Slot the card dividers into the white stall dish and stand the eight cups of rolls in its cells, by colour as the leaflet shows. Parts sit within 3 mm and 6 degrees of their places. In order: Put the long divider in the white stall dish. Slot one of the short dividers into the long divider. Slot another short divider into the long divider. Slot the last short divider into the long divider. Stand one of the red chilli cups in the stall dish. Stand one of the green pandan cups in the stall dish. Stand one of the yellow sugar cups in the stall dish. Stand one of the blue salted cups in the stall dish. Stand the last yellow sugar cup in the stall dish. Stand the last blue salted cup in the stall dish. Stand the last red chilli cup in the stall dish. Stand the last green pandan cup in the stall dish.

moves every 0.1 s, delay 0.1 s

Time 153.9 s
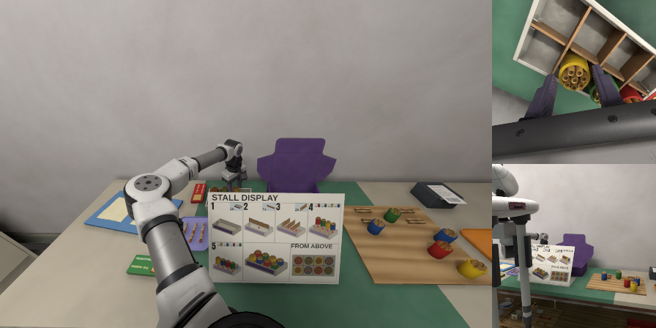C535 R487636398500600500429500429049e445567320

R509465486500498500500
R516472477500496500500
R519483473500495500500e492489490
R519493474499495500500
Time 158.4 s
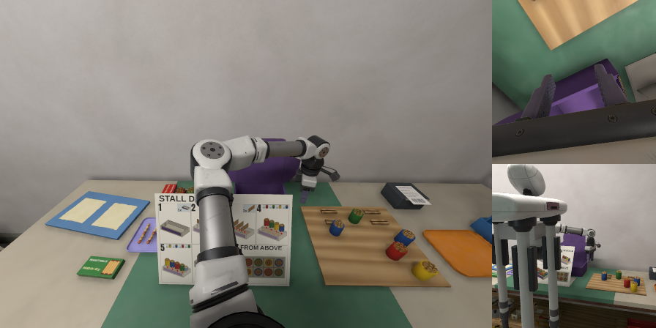C535 R561624371500600500472500404055e481554333

R526499471
R531499467
R530500469
R523500475
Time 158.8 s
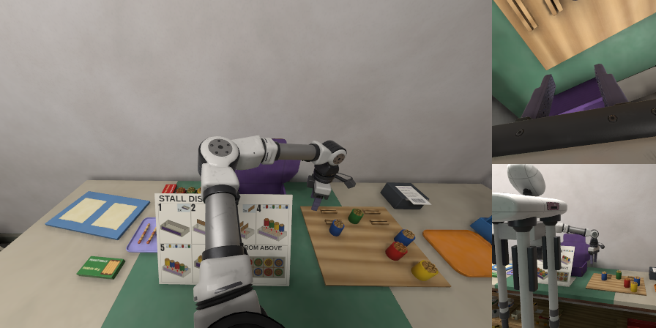C535 R571624359500600500472500404055e487552334

R515500484
R507500492500500500500
hold
hold
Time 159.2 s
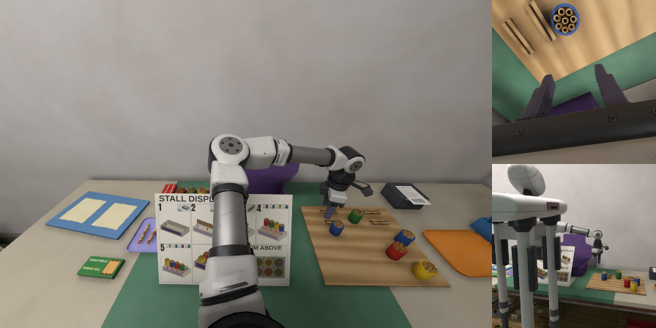C535 R577624353500600500472500404055e490551334

R500500500
R501500500
R508503498499500496500
R516506495498500492500
R520508494498500490500
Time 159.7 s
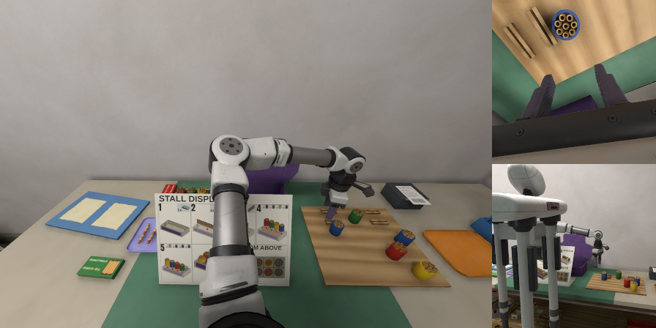C535 R580625352505600498472500404055e490553334

R521509494497500490500
R520511494497500491500
R520514494497500491500
R517517495498500492500
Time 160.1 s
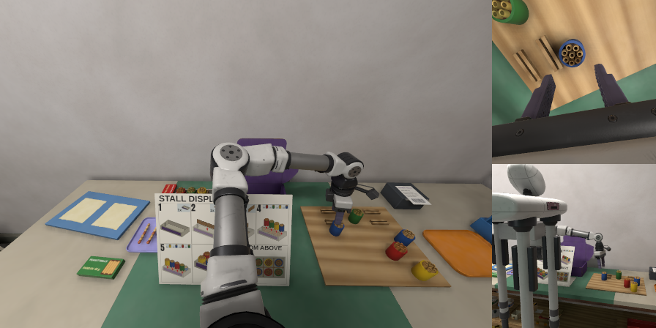C535 R588630350518598494472500404055e490559336

R513518496498500493500
R508519497
R503519499500500498500
R500517499
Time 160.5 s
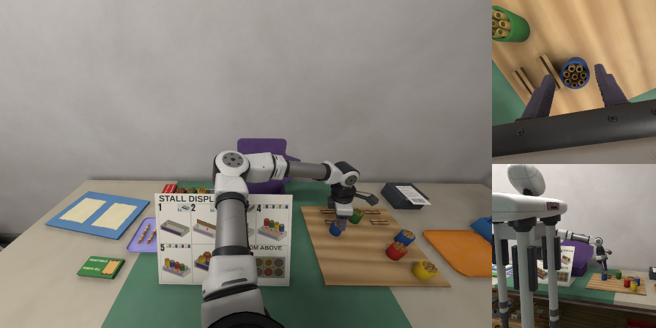C535 R592637349524597493472500404055e491565337

R500512500
R500506500
hold
hold
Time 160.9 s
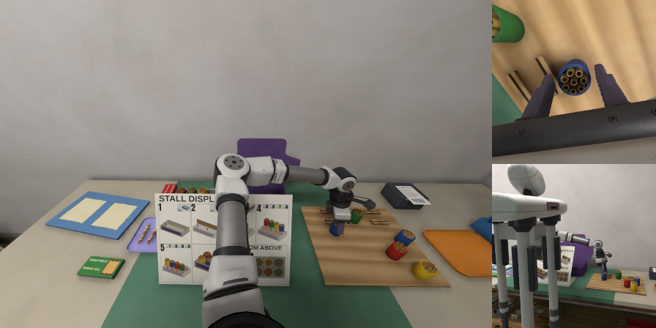C535 R592641349525597493472500404055e491567337

R500500500500500500481
hold
hold
hold
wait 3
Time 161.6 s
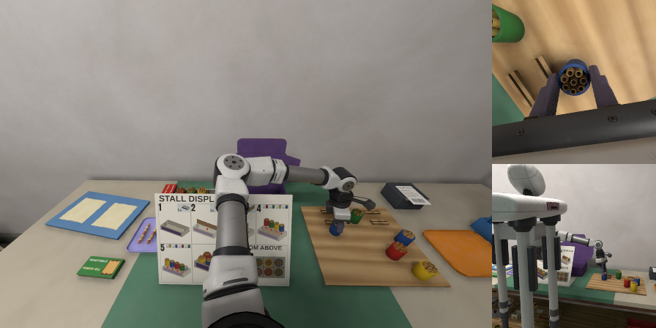C535 R592641349525597493472500404039e491567337

R500500500500500500495
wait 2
R500493500
R500484500
R500472500
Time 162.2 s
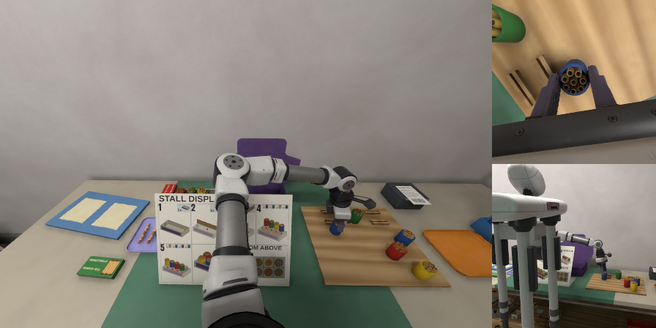C535 R592638349525597493472500404038e491565337

R498463501
R490460506500500503500
R480463513501500507500e495481495
R470473521502498509500e492482494
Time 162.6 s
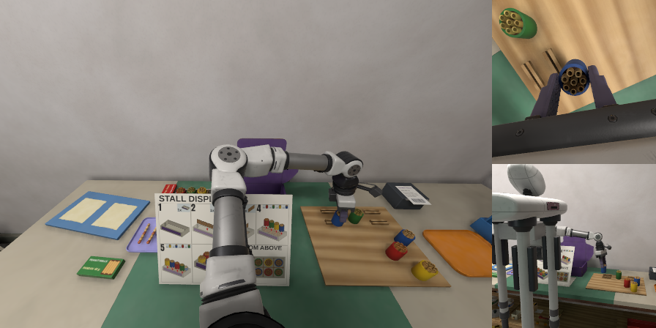C535 R588622351521598494472500404038e489557335

R464483527503496510500e489484494
R463491528503496509500
R466496526502496508500
R463500525501496508500
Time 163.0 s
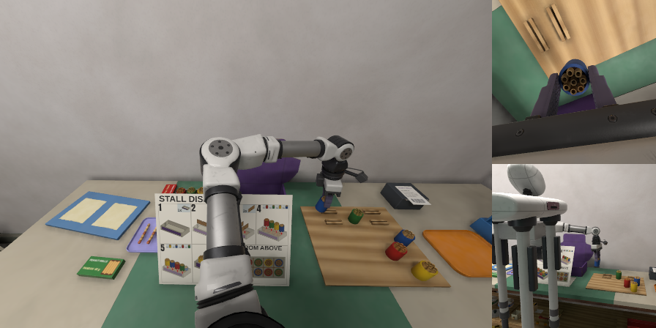C535 R573618362509600498477500403038e484552333

R457501524501495507500
R451501521501494505500
R449500518501493504500
R448499513501493502500
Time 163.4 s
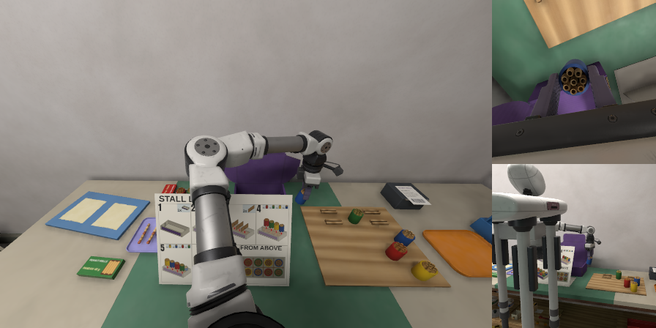C535 R554618371501600500485500401038e474550330

R447500508500493501500
R446500504500493500500
R446500502500492500500
R446499501500492500500
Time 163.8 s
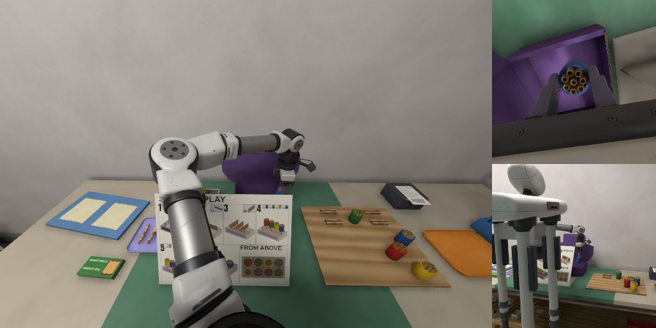C535 R532618374501600500496500400038e458548323

R447500501499493501500
R447500501499493501500e468501477
R447500501500492500500
R446500500500492500500
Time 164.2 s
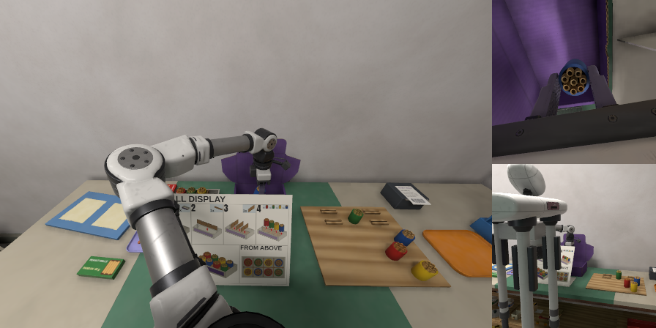C535 R510618374500600500507500400038e445548313

R446500500500493500500
R446500501500493500500
R446500502500492500500
R446500502500492501500
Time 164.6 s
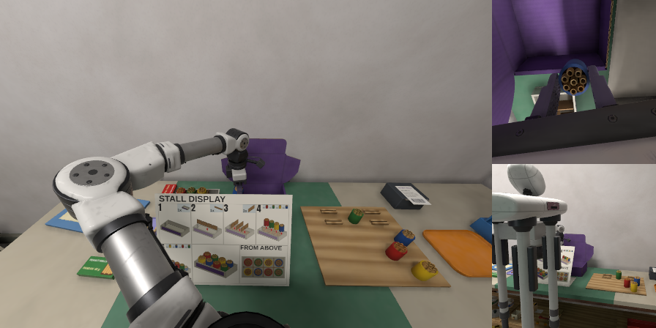C535 R487618375501600500517500402038e434548303

R447501503500493501500
R448500507500494500500
R449500512500495500500
R451501519
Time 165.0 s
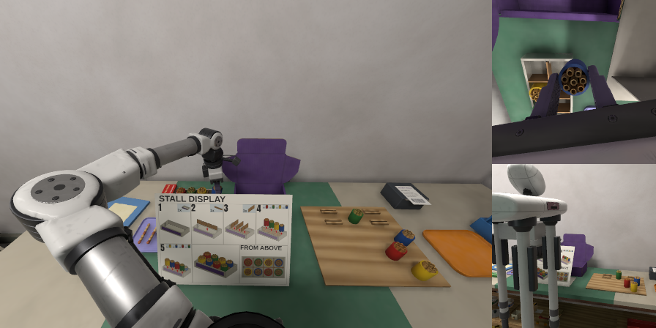C535 R465618378501600500526500403038e429549296

R454501525
R461501529
R468500529500500501500
R477501524
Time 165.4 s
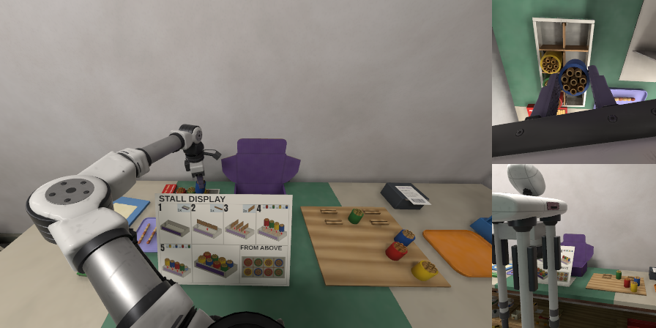C535 R449618389501600500527499404038e430554301

R485500517
R493500509
hold
R501500500
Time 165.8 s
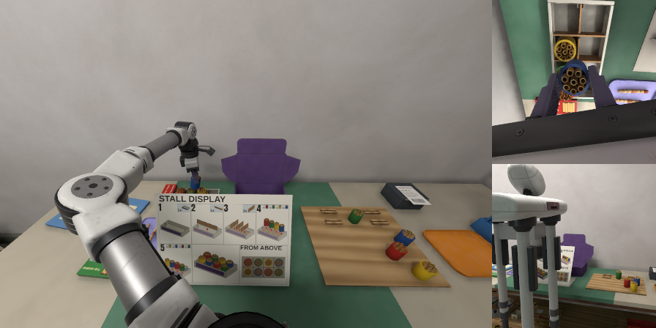C535 R445618393500600500527500404038e432556304

hold
R502500500500500499500
R507501502501500496500
R515503505502500493500
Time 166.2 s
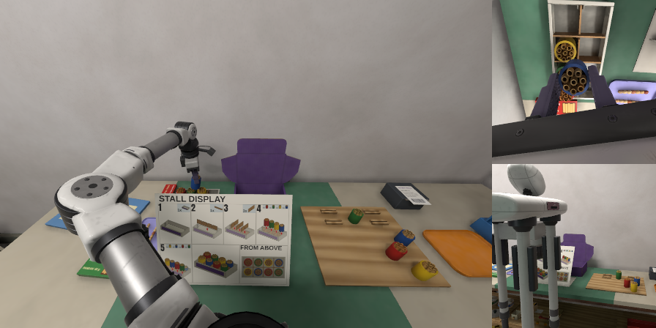C535 R446618393502600500527500404038e432556304

R525504507504500488500
R531505509505500485500
R528505508504500486500e495520500
R521503506503500489500
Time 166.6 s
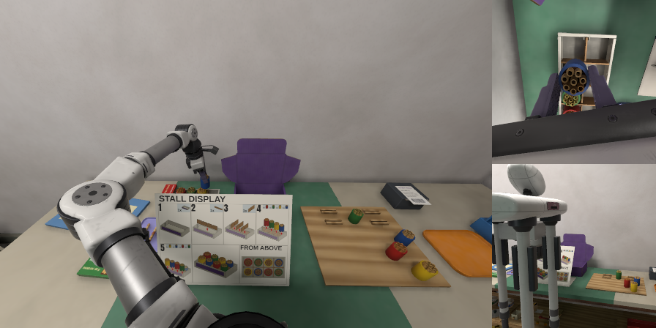C535 R457620396520598506527500404038e430562305

R511502503
R504500501
hold
hold
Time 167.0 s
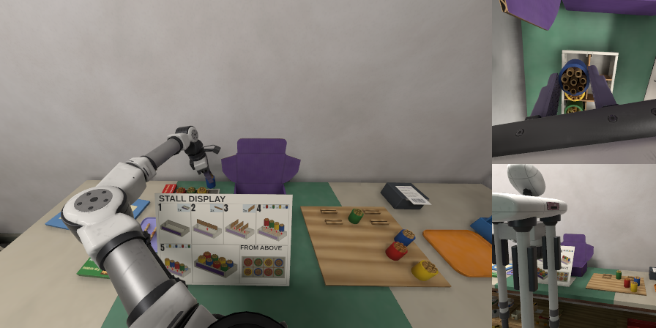C535 R460620397525597507527500404038e430564305

R500506500
R499513500
R499523500
R500528500
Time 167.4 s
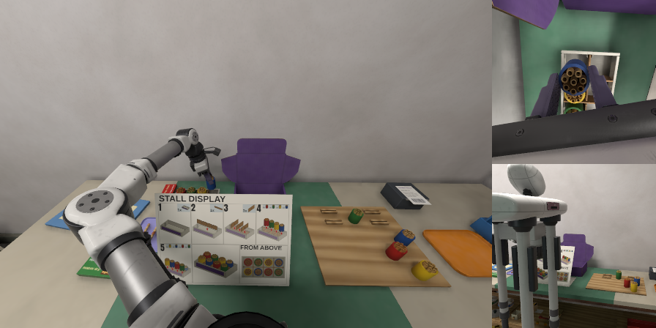C535 R459625397525597507527500404038e430566305

R501530500
R501528500
R500524499
R500519499
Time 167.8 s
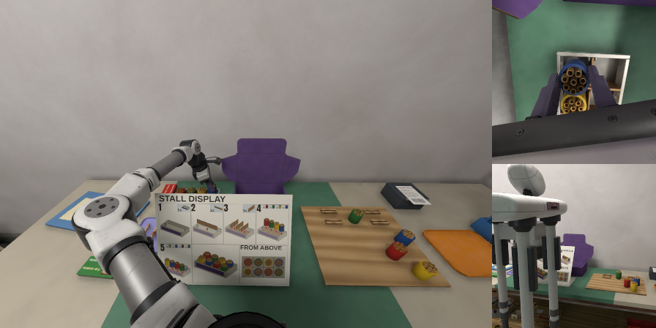C535 R460637397525597507527500404038e429572305

R500514500
R500511500
hold
hold
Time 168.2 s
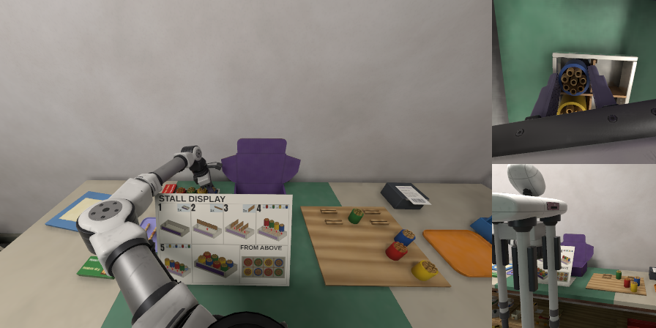C535 R460641397525597507527500404038e429574306

hold
R500501500
R500501500500501500510
hold
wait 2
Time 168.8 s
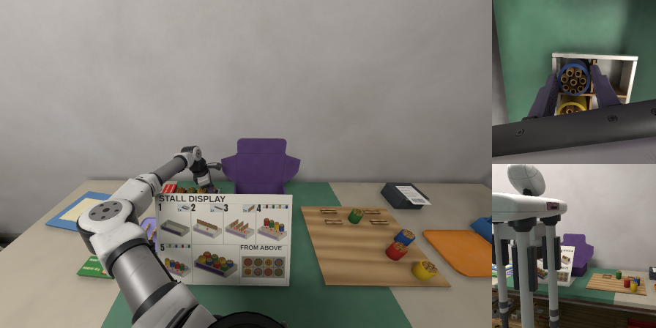C535 R459642397525597507526500403048e429574305

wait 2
R500493500
R499483500
R499469500
R498459500499499500500
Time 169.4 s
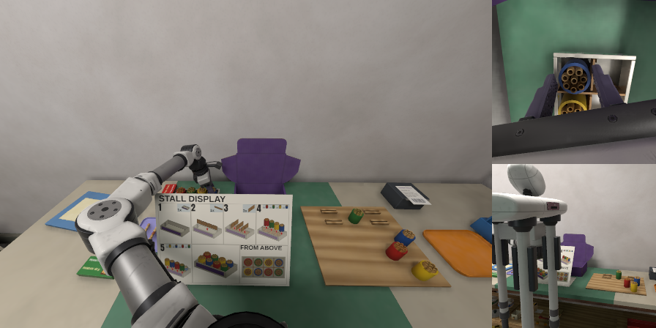C535 R459637397525597507526500403048e429571305

R492455497498500504500
R484456494497500508500
R479458491497500511500
R477459490497500511500
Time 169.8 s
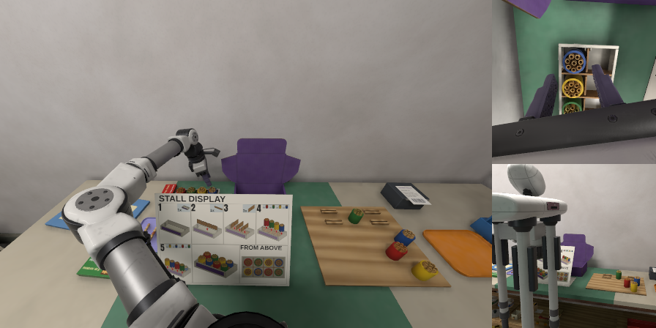C535 R455619396518598505526500404048e431559304

R479458489497500511500
R482456487497500510500
R489452484498500507500
R494449480498501504500e501476485
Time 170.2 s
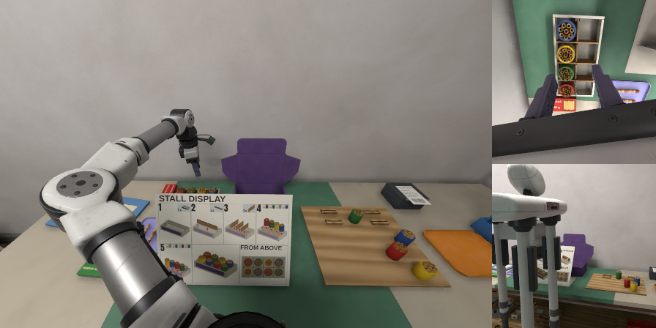C535 R447601390503600501526500404048e433547300

R500452473499502502500e494485481
R505459467499503501500e490487475
R508470458500505500500e487485466
R510480451500507500500e482494461
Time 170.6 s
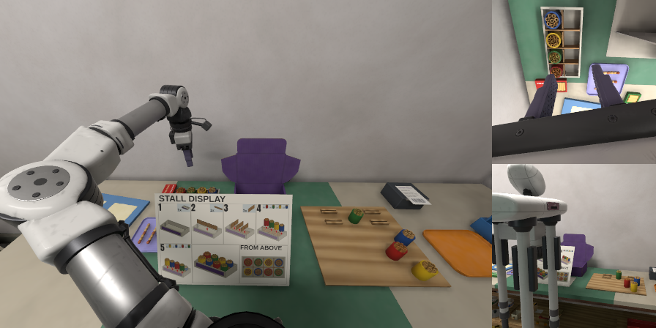C535 R448582378500600500523500403048e429540290

R511491446500507500500e478506459
R512497445499507499500e480506458
R512500444499507499500e483503456
R513499443499507499500
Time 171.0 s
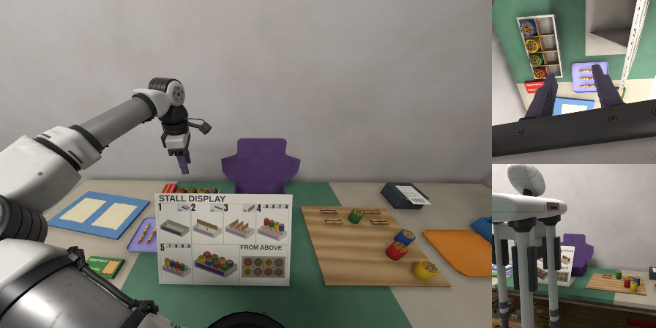C535 R452579356500600500513500401048e421541272

R513500443499507499500
R514501444499507499500
R517501445499508499500
R522500448499508499500
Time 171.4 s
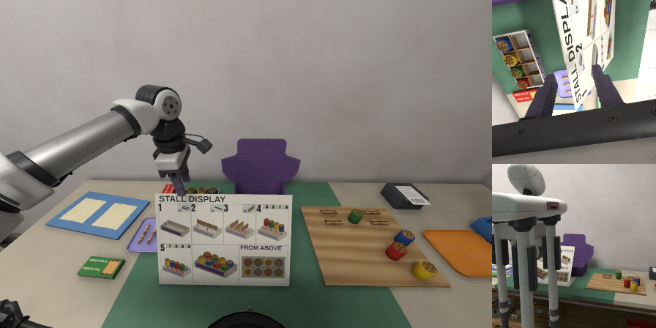C535 R457579333500600500503500400048e417542253

R531500456500507500500e499504477
R541500465500507500503
R549501477499507499500e500500514
R554500487499507499500e501499534
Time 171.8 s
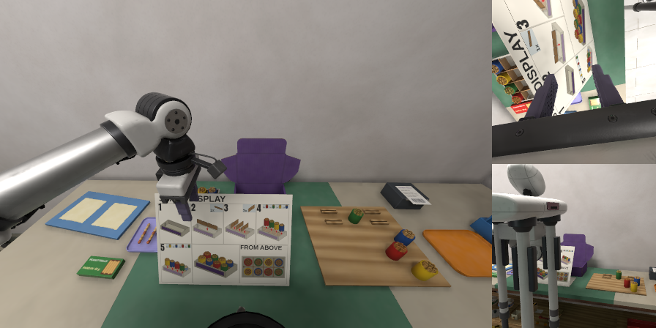C535 R471578316499600501493501400048e417541249

R558501494499507499500e503500550
R559501498499507499500e509496556
R559500500499508499500e516486552
R558500500500508499500e524478546
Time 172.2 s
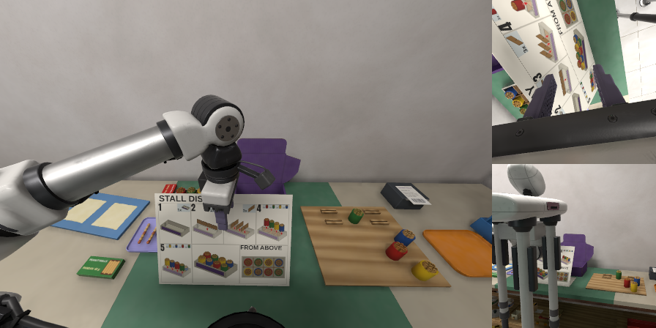C535 R494578314499600500483500402051e421539270

R558500499500507499500e527482550
R559500499500507499500e531491558
R559500500500507499500e536499564
R558500500500507499500e541498558
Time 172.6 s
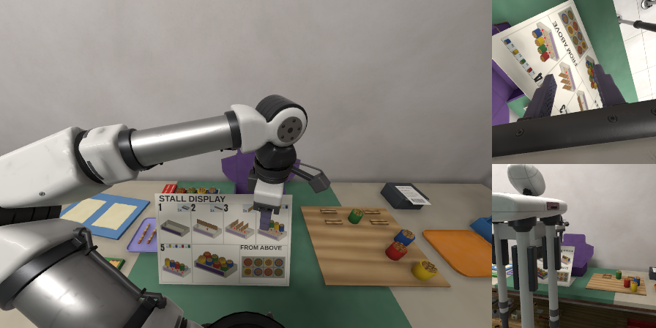C535 R518578313499600500472500404051e435533292

R558500500500507499500e546499555
R558500500500507499500e550501551
R558501500500508499500e554501545
R558501500500508499500e557505541
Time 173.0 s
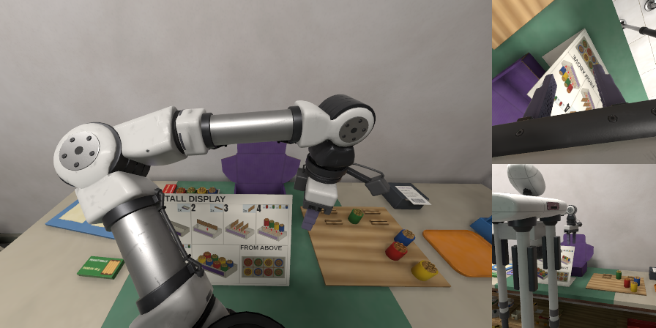C535 R542578313500600500463500407051e456533313

R558500499500507499500e558503534
R558500499500507499503e559501526
R558500500500507499500e561507524
R558500500500507499500e561510520
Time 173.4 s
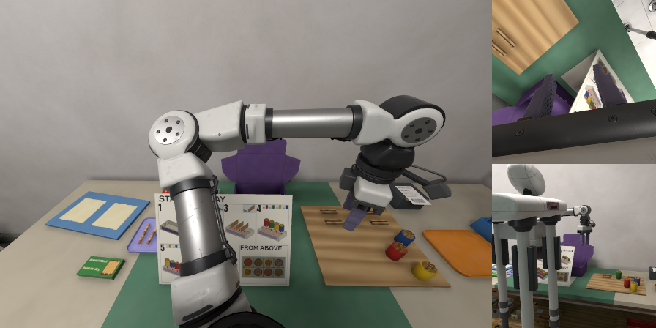C535 R566578312500600500453499412051e481534325

R558501501500507500500e560505512
R558501501501507500500e558501505
R558500500501507499500
R558500500500507499500
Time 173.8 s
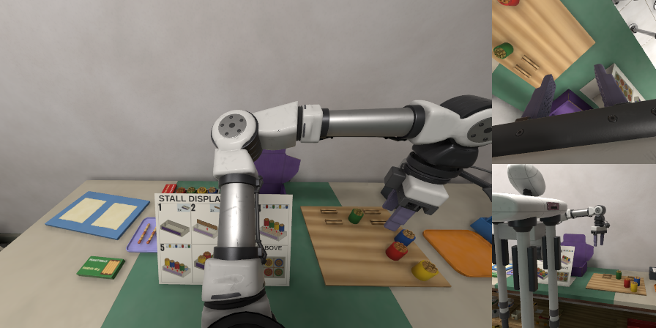C535 R590578311499600500444499417054e506536327

R558501501500507499500
R558501501500508499500
R558501501501508499500
R558501501501507499500
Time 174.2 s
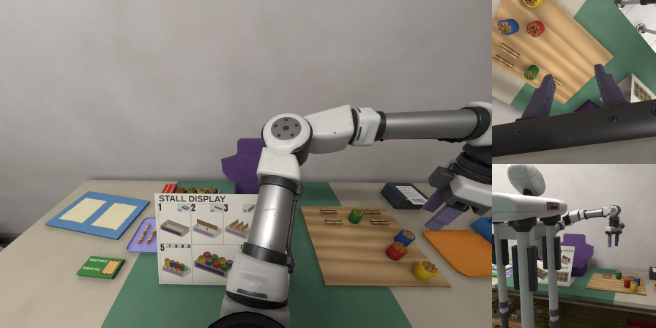C535 R613578311500600499436499423054e529538323

R557503501501507499500
R553504501500506499500
R534504501500504500500
R513502501
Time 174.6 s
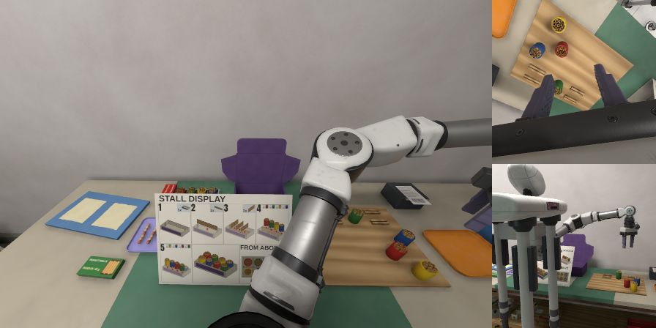C535 R635579310500600499429499429054e549542313

R501500502501500499500
hold
hold
hold
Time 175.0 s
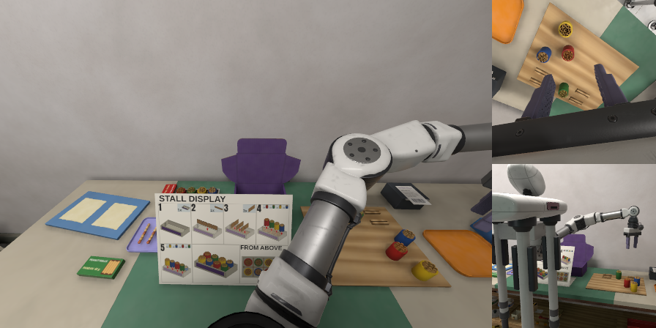C535 R637579310500600500429500430054e549542313

hold
R514514499500501500500
R527530497500502500500
R525545497
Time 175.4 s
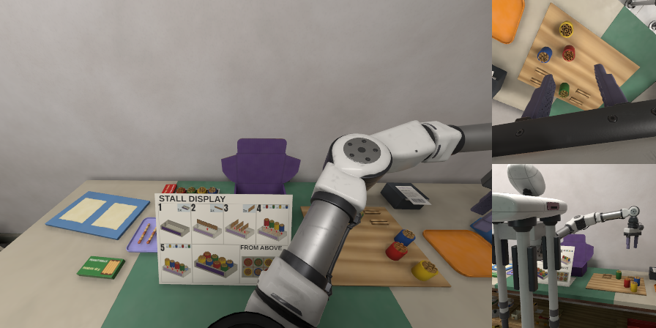C535 R641583310500600500428500430054e555545311

R514552499
R504556500
R500556499
R500553499e497526511
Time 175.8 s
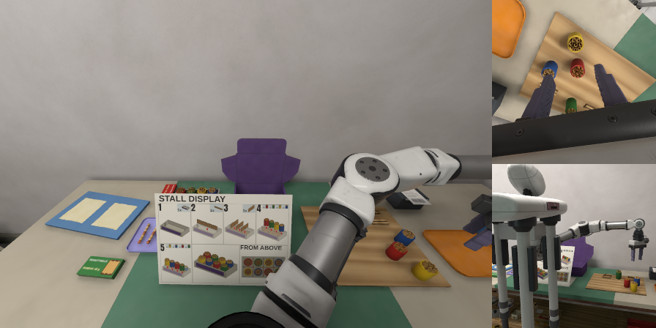C535 R646604310500600500428500431054e557555314

R500548500e498525509
R500536500
R499523500
R500511499
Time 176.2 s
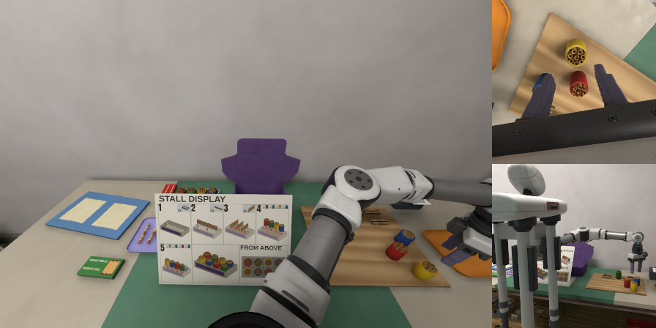C535 R646622310500600500428500431054e556563316

hold
hold
hold
R499505500
R499512499500501500500
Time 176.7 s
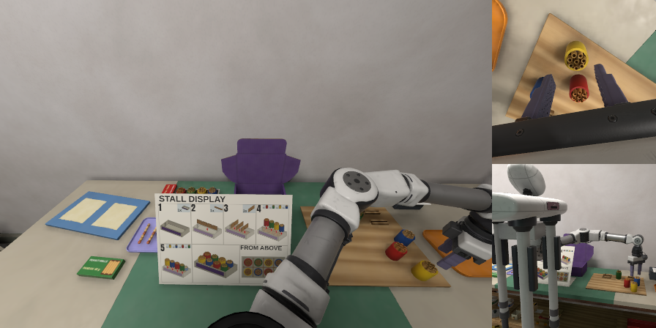C535 R646624310500600500428500431054e556564317

R499522498
R499528498
R499530498
R499527499
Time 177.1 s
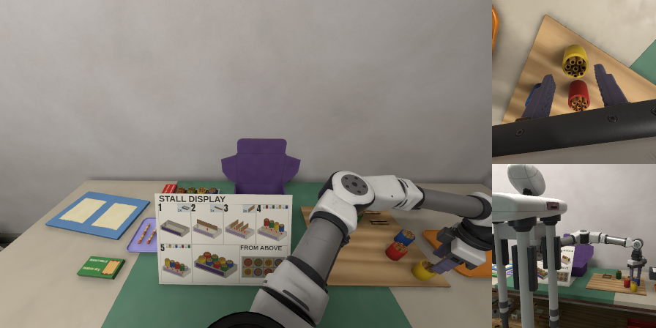C535 R645634309500600500427500431054e556569317

R500520499
R500513499
R500506500
hold
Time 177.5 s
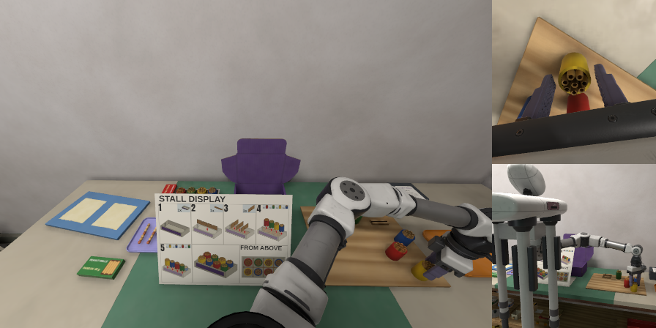C535 R645641309500600500427500431054e557572317

hold
R500500500500500499482
hold
hold
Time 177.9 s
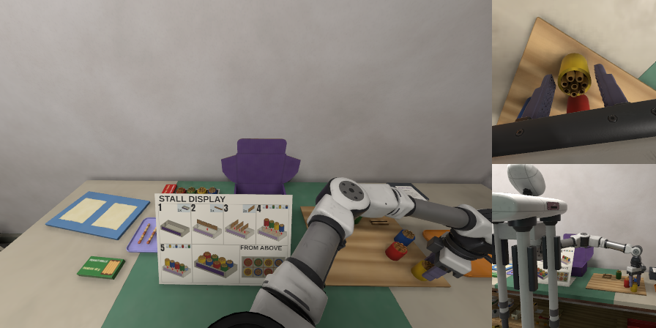C535 R645641309501600500427501431054e556572318

R500500500
hold
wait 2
R500500500500500500495
hold
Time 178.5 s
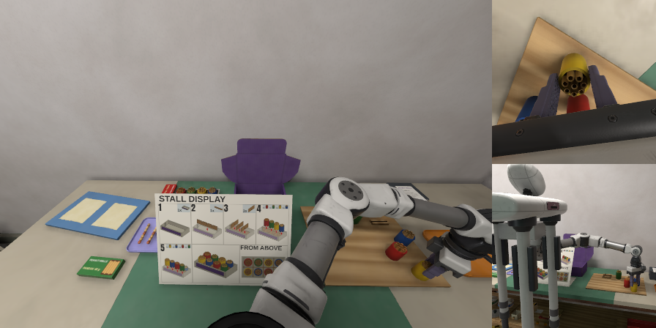C535 R645641309501600500427501431038e556572318

hold
R500493500500500501500
R500484500
R500470500
R500460501
R499458506
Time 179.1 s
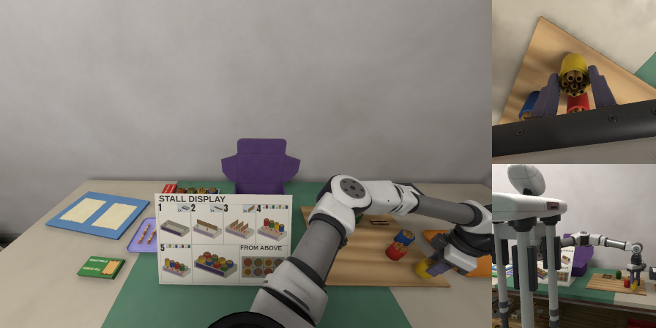C535 R645633309500600500427500431038e556566317

R496463513500499501500
R491472528500496501500
R487481541500493500500
R484489551500491500500
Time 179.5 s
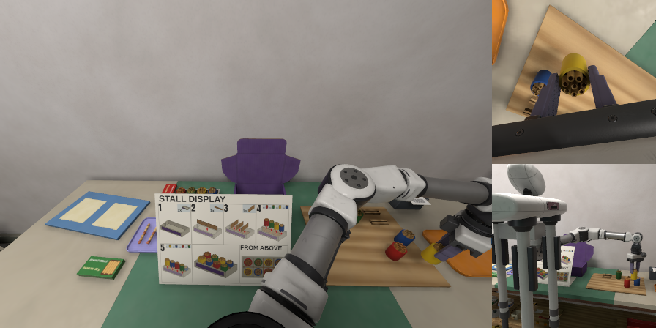C535 R643619317499600500430500429038e552561319

R483495554500489500500
R483499554500489500500
R482500554501489500500
R479500553501488500500
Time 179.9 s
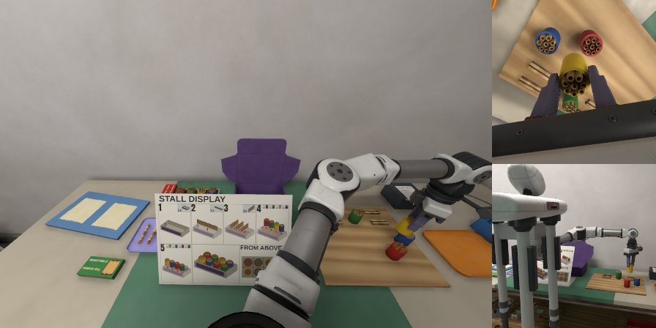C535 R636617339500600499441499419038e547561322

R474500550500488500500
R465500542500488500500
R456500532501489500500
R448499520501489500500
